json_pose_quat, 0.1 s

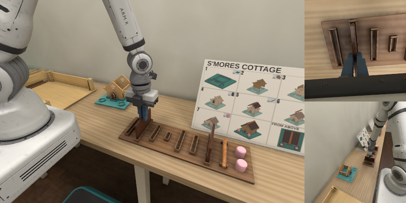R 316 -274 83, 1 -1 -100, -1 -100 1, 6. Camera -109 -502 448, 78 35 -52, 40 -92 -1
{"arm": {"position": [0.316, -0.274, 0.083], "rotation": [0.005, 1.000, -0.004, 0.006], "gripper": 0.006}}

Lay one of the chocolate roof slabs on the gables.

{"arm": {"position": [0.316, -0.274, 0.082]}}
